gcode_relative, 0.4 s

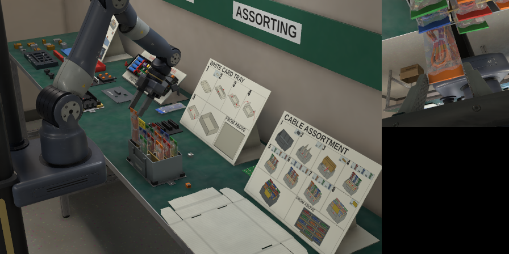R 357 104 216, -62 -4 -78, 6 -100 0, 55. Base. Camera -359 -1503 1000, 45 78 -44, 86 -51 0

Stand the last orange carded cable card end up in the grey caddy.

G91 G1 X-0.4 Y1.2 Z-45.1 A-0.7 B-0.1 C0.0 S52.6
